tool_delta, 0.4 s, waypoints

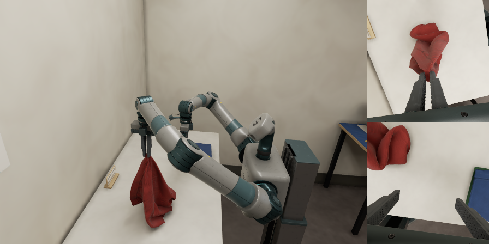R 28 780 1313, 0 100 0, 10 0 99, 128. L -160 657 1031, 0 100 0, 97 0 -23, 10. Base. Camera 1869, 1 42 91, 100 -3 0

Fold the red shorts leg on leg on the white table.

R500500500500500500500 L496510461500500490495
